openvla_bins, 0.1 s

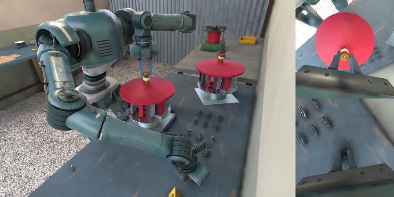R 161 262 597, 38 61 69, 63 37 -68, 16. L -8 -113 762, 6 85 52, 98 -15 14, 27. Base. Camera 561, -6 -85 -52

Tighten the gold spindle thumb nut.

128 128 128 128 128 128 0 128 128 128 128 128 128 55 128 128 128
